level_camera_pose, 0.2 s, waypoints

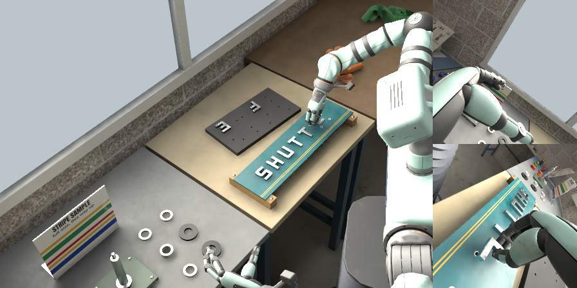R 254 1222 1271, 0 100 0, -67 0 -74, 5, tips 13 30 104, 18 48 105, 4 48 105. L -28 921 580, -4 16 99, 100 3 4, 81, tips 13 10 103, 18 -89 104, 3 -89 105. Base. Camera 1292, -5 72 70, 100 7 0
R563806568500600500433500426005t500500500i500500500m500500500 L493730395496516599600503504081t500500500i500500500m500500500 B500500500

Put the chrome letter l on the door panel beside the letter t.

R563806568500600500433500425000t501513495i499492497m500495497
